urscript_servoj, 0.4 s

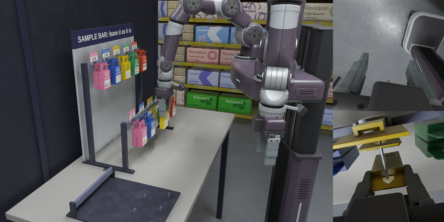R joints -10 44 29 92 0 15 30, 433 -119 996, 0 0 -100, -35 -94 0, 52. L joints 72 3 56 112 -1 10 -71, 136 420 1069, 0 0 -100, 0 -100 0, 66. Torso joints 919. Base. Camera 416 1184 1480, 1 -94 -35, -100 -1 1
servoj([-0.1813, 0.7638, 0.5048, 1.6021, 0.0052, 0.2683, 0.5294]) # right
rq_move(115) # right
servoj([1.2551, 0.0503, 0.9710, 1.9468, -0.0104, 0.1761, -1.2440]) # left
rq_move(76) # left
set_torso([0.919])
set_base([0.000, 0.000, 0.0000])

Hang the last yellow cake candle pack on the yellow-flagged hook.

servoj([-0.1505, 0.8317, 0.4728, 1.5172, -0.0002, 0.3149, 0.5041]) # right
rq_move(121) # right
